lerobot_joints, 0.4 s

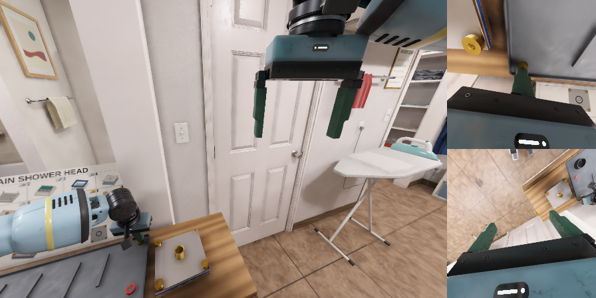R joints 154 21 -87 76 -52 115 -115, 418 -106 487, 0 0 -100, 0 100 0, 110. L joints 107 51 -100 92 74 -69 58, 571 330 32, 24 5 -97, -22 97 0, 0. Torso joints 452. Base. Camera 179 3 546, 93 3 -36, 3 -100 0
{"right_j1.pos": 154.2, "right_j2.pos": 20.9, "right_j3.pos": -87.3, "right_j4.pos": 76.4, "right_j5.pos": -52.4, "right_j6.pos": 114.7, "right_j7.pos": -114.9, "right_grip.pos": 100, "left_j1.pos": 106.5, "left_j2.pos": 51.5, "left_j3.pos": -99.8, "left_j4.pos": 92.2, "left_j5.pos": 74.3, "left_j6.pos": -68.9, "left_j7.pos": 58.0, "left_grip.pos": 0, "t1.pos": 451.9, "forward.pos": 0.0, "left.pos": 0.0, "turn_left.pos": 0.0}

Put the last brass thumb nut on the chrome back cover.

{"right_j1.pos": 154.2, "right_j2.pos": 20.9, "right_j3.pos": -87.3, "right_j4.pos": 76.4, "right_j5.pos": -52.4, "right_j6.pos": 114.7, "right_j7.pos": -114.9, "right_grip.pos": 100, "left_j1.pos": 106.4, "left_j2.pos": 52.5, "left_j3.pos": -99.8, "left_j4.pos": 93.4, "left_j5.pos": 74.1, "left_j6.pos": -68.8, "left_j7.pos": 58.1, "left_grip.pos": 0, "t1.pos": 451.8, "forward.pos": 0.0, "left.pos": 0.1, "turn_left.pos": 0.0}
